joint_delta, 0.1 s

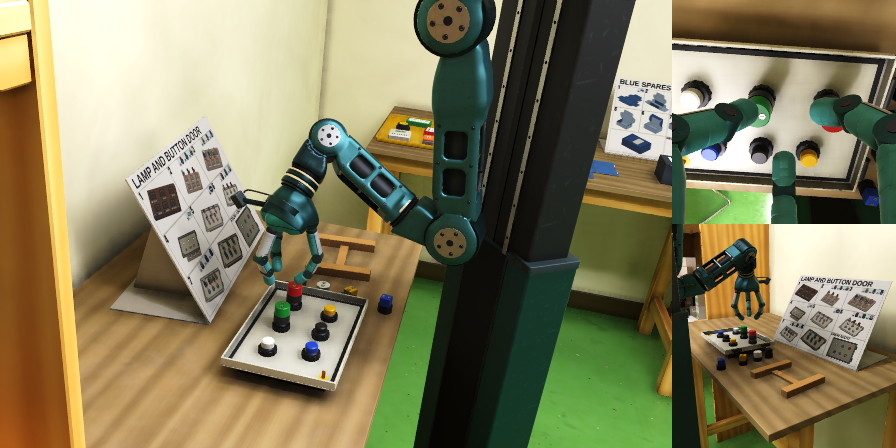R joints 43 -15 138 40 -101 124, 289 -95 125, 6 -1 -100, -89 -46 -5, 43, tips 0 -30 152, 26 15 152, -26 15 152. Torso joints 795. Base. Camera 648 868 696, -39 -82 -42, -92 39 9

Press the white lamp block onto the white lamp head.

R683513492565473462499t500500500i500501500m500500499 B500500500
